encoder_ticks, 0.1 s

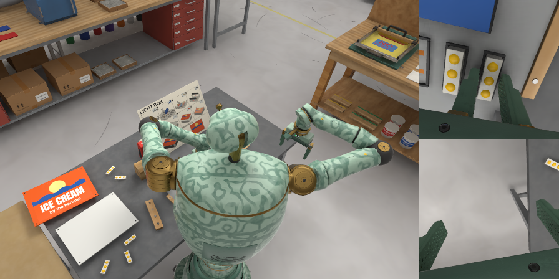R joints 134 75 -118 135 -112 110 -118, 316 -308 312, -1 0 -100, 65 76 0, 110. L joints 84 22 -119 96 94 -69 55, 407 99 22, 0 0 -100, 71 71 0, 25. Torso joints 394. Base. Camera -571 113 1305, 68 -3 -73, 1 -100 5
3574,2900,703,3585,779,3304,711,110,3007,2295,691,3138,3120,1261,2670,25,394,0,0,2048

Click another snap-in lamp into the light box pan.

3530,2864,699,3576,780,3246,712,70,3040,2306,697,3170,3148,1240,2680,25,394,0,0,2048
